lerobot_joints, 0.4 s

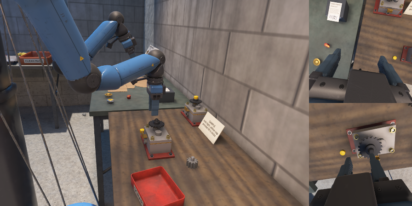R joints -35 17 84 0 -101 35, 456 51 154, 0 0 -100, 0 -100 0, 44. L joints 23 -5 139 1 -107 -22, 412 350 318, 43 16 -89, 4 -99 -16, 94. Torso joints 823. Base. Camera 257 -781 517, 22 91 -36, 97 -22 4
{"right_j1.pos": -35.4, "right_j2.pos": 17.1, "right_j3.pos": 84.2, "right_j4.pos": 0.0, "right_j5.pos": -101.3, "right_j6.pos": 35.2, "right_grip.pos": 47, "left_j1.pos": 22.7, "left_j2.pos": -5.4, "left_j3.pos": 139.4, "left_j4.pos": 1.1, "left_j5.pos": -107.0, "left_j6.pos": -22.0, "left_grip.pos": 100, "t1.pos": 823.0, "forward.pos": 0.0, "left.pos": 0.0, "turn_left.pos": 0.0}

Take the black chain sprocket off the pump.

{"right_j1.pos": -31.7, "right_j2.pos": 15.5, "right_j3.pos": 81.6, "right_j4.pos": 0.0, "right_j5.pos": -97.2, "right_j6.pos": 31.5, "right_grip.pos": 47, "left_j1.pos": 22.8, "left_j2.pos": -5.4, "left_j3.pos": 139.4, "left_j4.pos": 1.1, "left_j5.pos": -107.0, "left_j6.pos": -22.1, "left_grip.pos": 100, "t1.pos": 823.1, "forward.pos": 0.0, "left.pos": -0.1, "turn_left.pos": 0.0}
